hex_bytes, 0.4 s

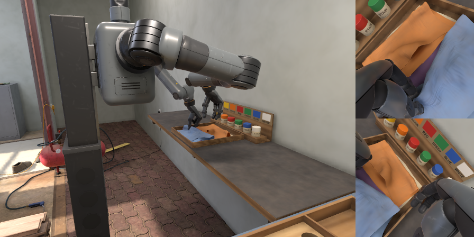R 157 264 1072, -20 97 -15, 79 25 56, 56, tips 16 10 123, 27 83 125, 6 83 124, -13 40 67. L 73 380 1251, -38 92 -9, -90 -39 -18, 0, tips 17 -38 124, 24 -51 125, 6 -49 125, -14 -43 56. Base. Camera 1218, 0 25 97, 100 1 0

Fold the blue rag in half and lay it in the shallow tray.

8008008008008008006A98008008008008008008008008008008008008CD8227E38028A0683FFB800800800800800800800800800800800800800800800
